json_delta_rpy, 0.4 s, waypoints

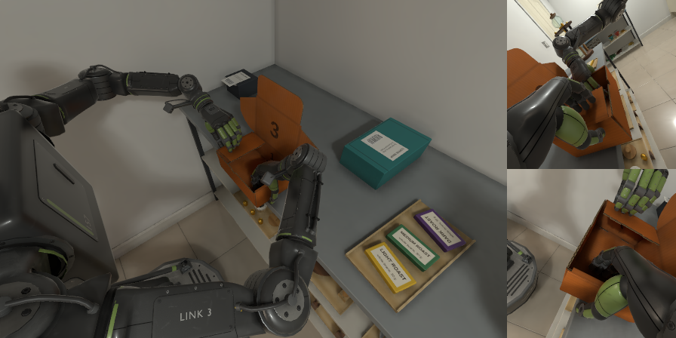R 480 -61 840, -23 -1 -97, 0 100 -1, 63, tips 15 8 125, 21 85 125, 4 86 125, -13 86 121, -28 88 109. L 466 122 909, 3 -41 -91, -12 90 -41, 45, tips 15 -18 124, 22 -80 126, 4 -74 124, -13 -77 121, -28 -79 109. Base. Camera 249 -404 1428, 34 56 -75, 81 -58 -7

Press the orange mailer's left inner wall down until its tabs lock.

{"right": {"position": {"x": -0.7, "y": -5.0, "z": -14.2}, "rotation": {"roll": -2.5, "pitch": 1.5, "yaw": -0.5}, "thumb": {"thumb_x": 0.3, "thumb_y": -0.6, "thumb_z": 0.1}, "index": {"index_x": -0.1, "index_y": -0.3, "index_z": 0.2}, "middle": {"middle_x": -0.1, "middle_y": -0.2, "middle_z": 0.2}, "ring": {"ring_x": -4.9, "ring_y": 2.1, "ring_z": 1.8}, "little": {"little_x": 0.3, "little_y": -0.6, "little_z": 0.1}}, "left": {"position": {"x": 1.6, "y": -1.8, "z": -13.8}, "rotation": {"roll": 10.1, "pitch": -0.1, "yaw": -4.2}, "thumb": {"thumb_x": 0.3, "thumb_y": 0.4, "thumb_z": 0.2}, "index": {"index_x": -0.5, "index_y": 3.1, "index_z": 0.0}, "middle": {"middle_x": -0.1, "middle_y": -3.2, "middle_z": 1.2}, "ring": {"ring_x": 0.0, "ring_y": -0.5, "ring_z": 0.0}, "little": {"little_x": -0.3, "little_y": -0.1, "little_z": -0.2}}, "base": {"forward": 0.2, "left": 0.0, "turn_left": 0.0}}
